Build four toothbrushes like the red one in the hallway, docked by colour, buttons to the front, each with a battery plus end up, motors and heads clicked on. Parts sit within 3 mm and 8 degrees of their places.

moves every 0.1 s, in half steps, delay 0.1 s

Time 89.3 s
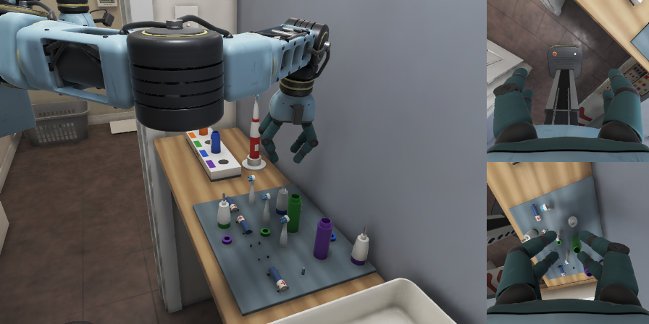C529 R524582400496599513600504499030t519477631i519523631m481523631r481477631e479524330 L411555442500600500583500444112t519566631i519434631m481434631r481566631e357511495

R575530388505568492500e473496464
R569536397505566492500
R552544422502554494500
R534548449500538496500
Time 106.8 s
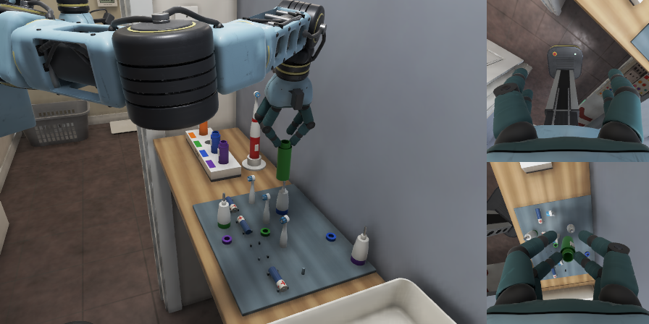C529 R517571410496598521594497534030t519477631i519523631m481516630r481484629e482524334 L411555442500600500583500444112t519566631i519434631m481434631r481566631e357511495

R450464596502414496500
R448470602502416494500e543514590
R445476608502416494500e540510600
R443484612500416494500e535506611
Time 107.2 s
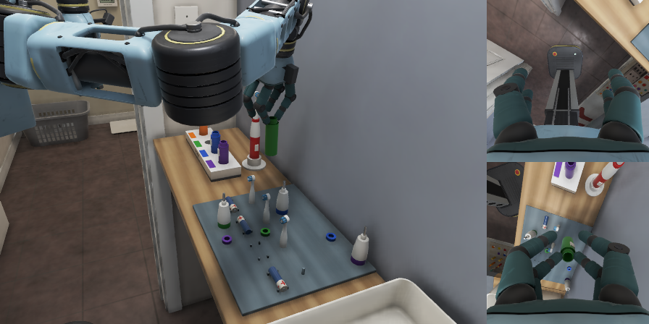C529 R510566425489598518568494573030t519477631i519523631m481516630r481484629e488526347 L412555442500600500583500444112t519566631i519434631m481434631r481566631e357511495

R440490618500414494500
R438496619498414494500
R436502621498414494500
R434510623498414496500
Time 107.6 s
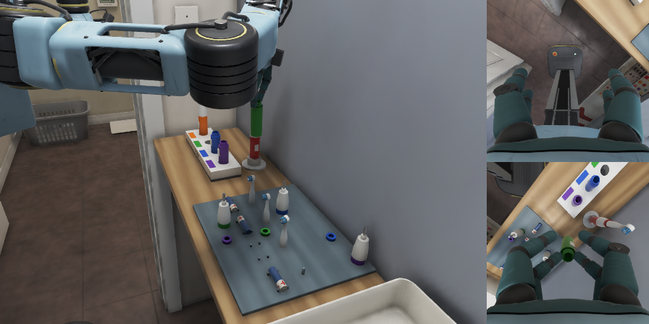C529 R501565443485598511527494596030t519477631i519523631m481516630r481484629e492528367 L411555442500600500583500444112t519566631i519434631m481434631r481566631e357511495

R430518621498416496500
R428524619496416496500
R427532614496416496500
R427542608496414496500
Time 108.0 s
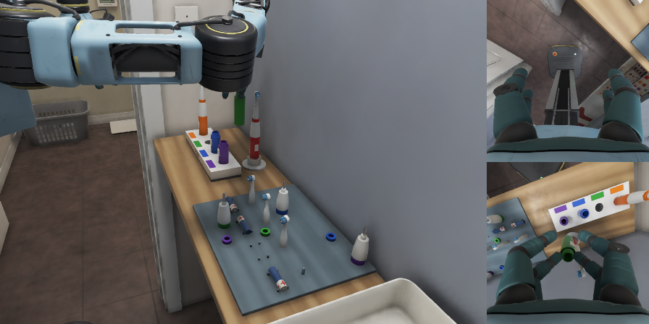C529 R490568462484599501481496598030t519477631i519523631m481516630r481484629e489529390 L411555442500600500583500444112t519566631i519434631m481434631r481566631e357511495

R426552598496414498500e446508622
R427562586496414498500e443506612
R432574569496416498500
R441584553498420500500
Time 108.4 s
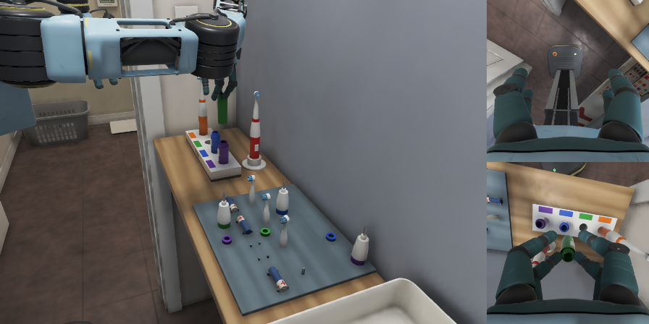C529 R479576478486599491438499579030t519477631i519523631m481516630r481484629e480530408 L411555442500600500583500444112t519566631i519434631m481434631r481566631e357511494

R457582533500436500500
R473574516500454500500
R486550505500472498500
hold
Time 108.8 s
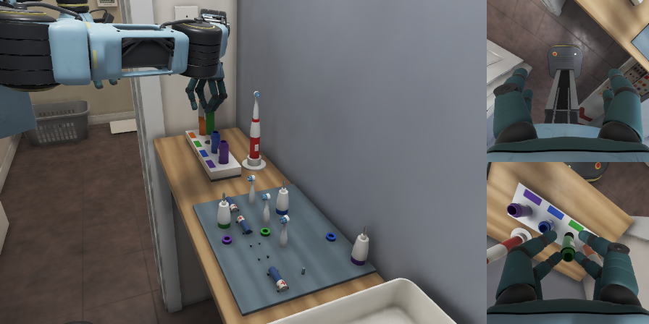C529 R472589483490599486415499553030t519477631i519523631m481516630r481484629e475535414 L411555442500600500583500444112t519566631i519434631m481434631r481566631e357512494

hold
hold
hold
hold
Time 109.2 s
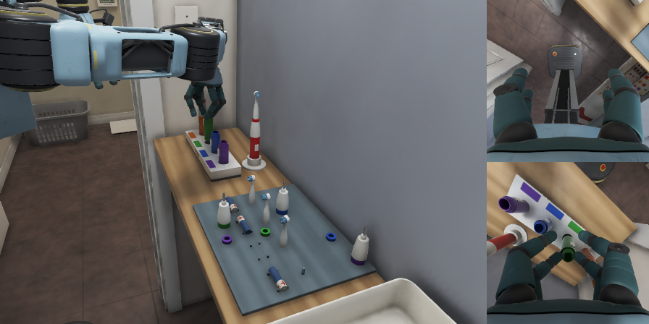C529 R472591483492599485413500550030t519477631i519523631m481516630r481484629e475535414 L411555442500600500583500444112t519566631i519434631m481434631r481566631e357512494

R500504496502502502500
R500510496
R500514496
R498518498
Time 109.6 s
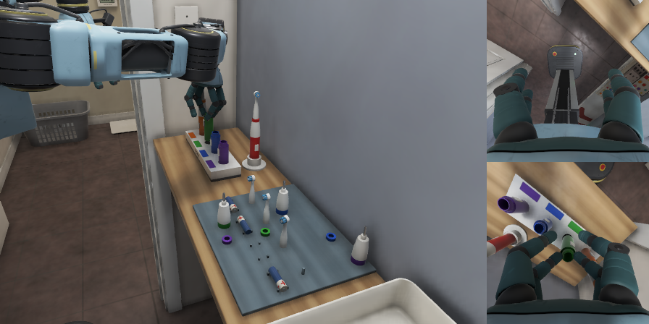C529 R472592483491599486414499550030t519477631i519523631m481516630r481484629e475536414 L411555442500600500583500444112t519566631i519434631m481434631r481566631e357512494

R498524498
R496530498
R496532498
R498530498
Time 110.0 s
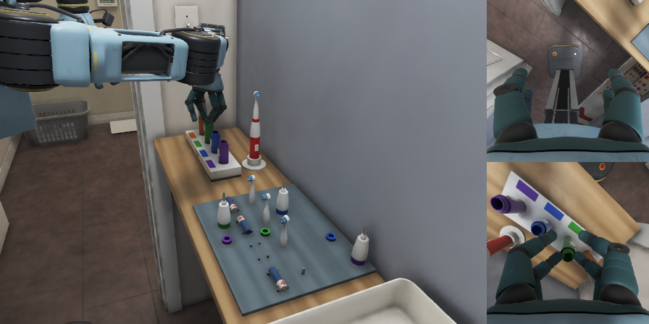C529 R472596483490599486414499551030t519477631i519523631m481516630r481484629e475538414 L411555442500600500583500444112t519566631i519434631m481434631r481566631e357512494

R498520498
R498510498
hold
hold
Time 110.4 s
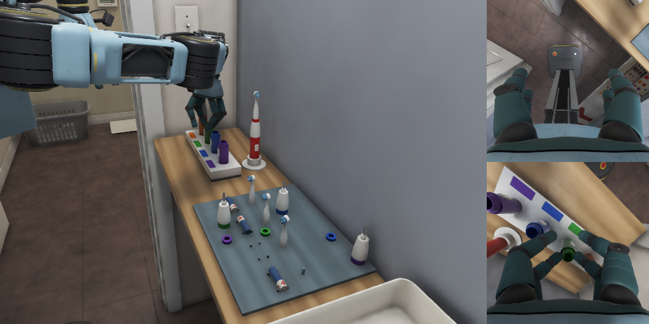C529 R472599483490599486414499551030t519477631i519523631m481516630r481484629e474539414 L411555442500600500583500444112t519566631i519434631m481434631r481566631e357512494

Rm500503500r500497500
Rm500503499r500497499
hold
Rm500503499r500497499
Rm500505501r500495501
Rr500497501
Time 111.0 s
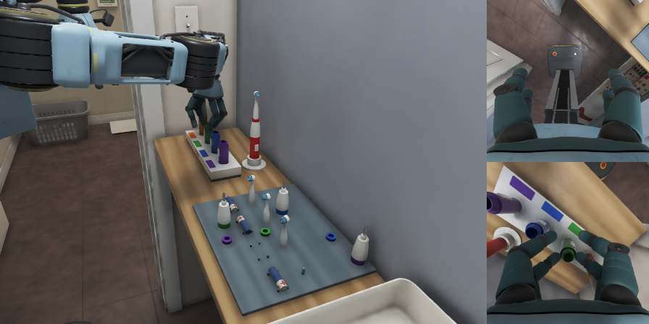C529 R472600483490599486414499551030t519477631i519523631m481521629r481479628e474539414 L411555442500600500583500444112t519566631i519434631m481434631r481566631e357512494

Rm500502501
Rm500501501r500499501
Rm500501501
hold
Rr500499501
hold
Rr500499501
hold
R498494498t500504500i500496500m500495500r500504500
R498472498
R501448492500496500500t500501500i500499500m500499500r500502500
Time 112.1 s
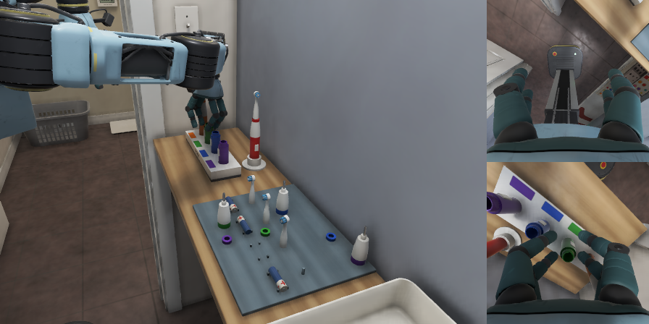C529 R472599483490599486414499551026t519479631i519521631m481522631r481477631e475539414 L411555442500600500583500444112t519566631i519434631m481434631r481566631e357512494

R509444465498484504500t500503499i500494498m500495499r500505499
R520454431497470510500t500501500i500499500m500499500r500502500
R533472394497462514500t500504500i500494499m500494499r500505499e555492416
R539482371497458516500t500507498i500490497m500489497r500510497e559494394
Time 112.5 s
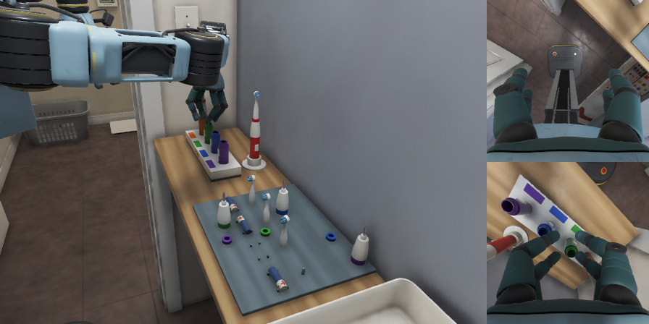C529 R474592477489598485409497542020t519482631i519518630m481519631r481481630e480537406 L411555442500600500583500444112t519566631i519434631m481434631r481566631e357512494

R542490357497460516500t500499501i500502501m500501501r500499501e556494380
R540496353497462516500t500497501m500504501
R538498351497464514500
R536500350499466514500
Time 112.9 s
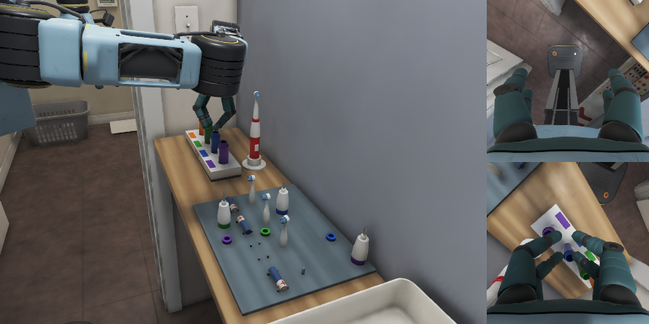C529 R481590456485597481403490522019t519482631i519517631m481517631r481482631e489536386 L411555442500600500583500444112t519566631i519434631m481434631r481566631e357511495

R536502348499470512500t500499500r500499500
R538504349501472510500
R538506349501474508500
R538506351504474506500
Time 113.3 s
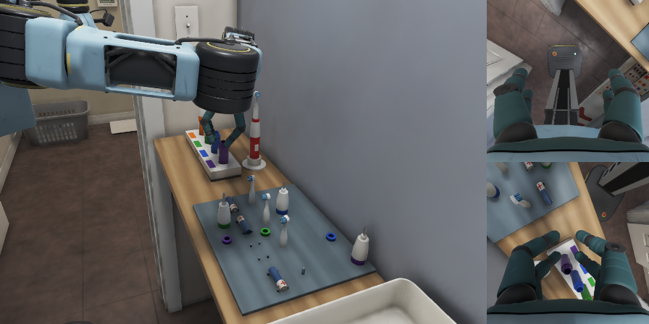C529 R488591432483596480401484506022t519481631i519519631m481519631r481481631e491534364 L411555442500600500583500444112t519566631i519434631m481434631r481566631e357511495

R536508350504476504500
R538508351506476502500
R538510351508478501500
R540512351508480499500
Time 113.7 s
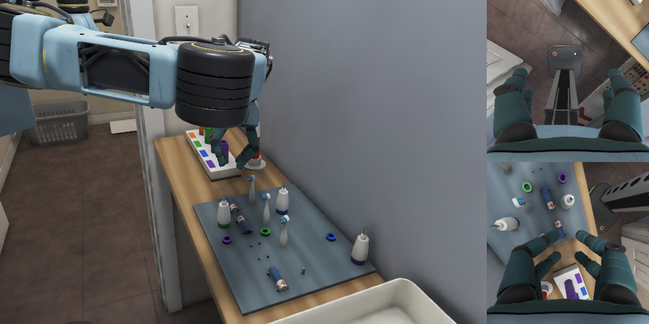C529 R495592409484597481402482492022t519481631i519519631m481519631r481481631e486529343 L411555442500600500583500444112t519566631i519434631m481434631r481566631e357511495

R540514353510480497500
R542516353510482495500e430458400
R544520355511482493500e427462412
R546524357513484491500e424464422
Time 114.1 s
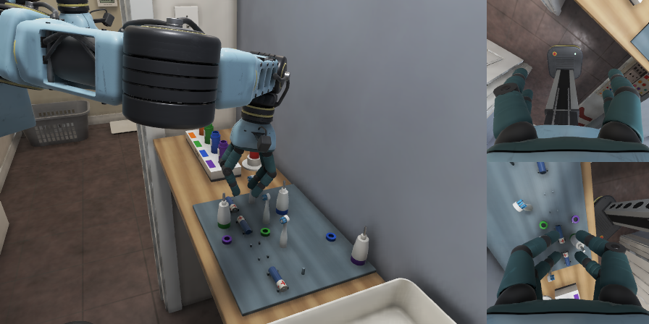C529 R502595386487598485403484481022t519481631i519519631m481519631r481481631e476522325 L411555442500600500583500444112t519566631i519434631m481434631r481566631e357511495

R548530359513484487500e425468432
R549534362513484485500e434474447
R551544372513482485500e441482455
R550552384513482485500
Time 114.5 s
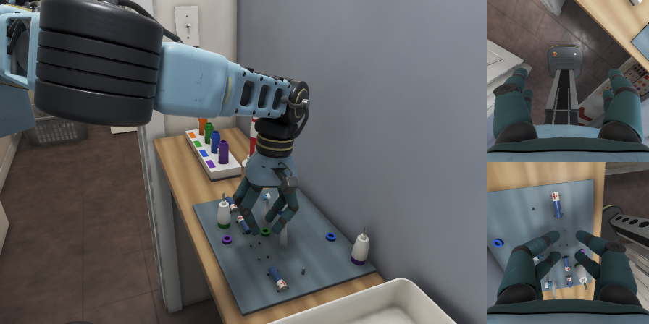C529 R511600365494599492405491471022t519481631i519519631m481519631r481481631e465517316 L411555442500600500583500444112t519566631i519434631m481434631r481566631e357511495

R537560415511484487500
R525558444
R512544471504494494500
hold
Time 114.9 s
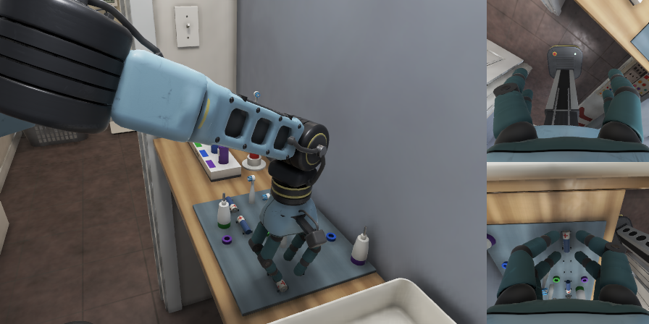C529 R518610352500600498407499464022t519481631i519519631m481519631r481481631e463518314 L411555442500600500583500444112t519566631i519434631m481434631r481566631e357511495

hold
hold
hold
hold
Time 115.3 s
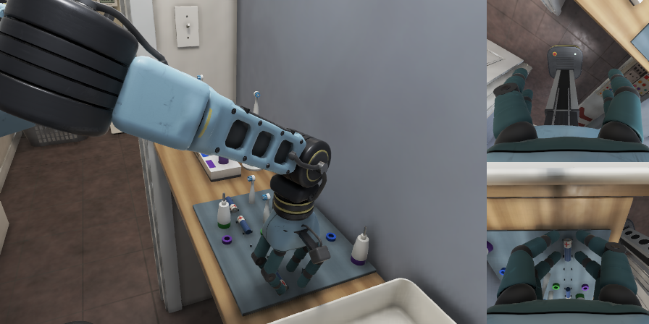C529 R518612351500600499407500463022t519481631i519519631m481519631r481481631e463518314 L411555442500600500583500444112t519566631i519434631m481434631r481566631e357511495

R498514500
R498528498
R498536498
R498534498
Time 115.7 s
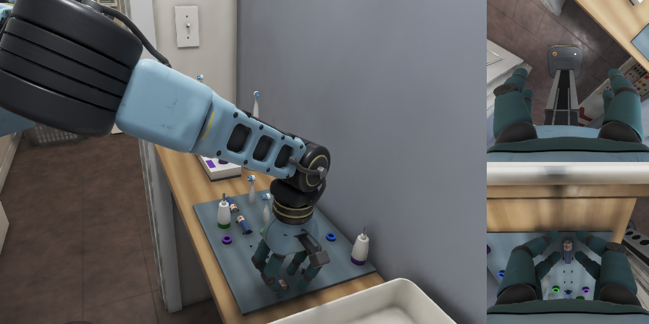C529 R518615350500600499407500463022t519481631i519519631m481519631r481481631e464518315 L411555442500600500583500444112t519566631i519434631m481434631r481566631e357511495

R498522500
R498512500
hold
R496500500
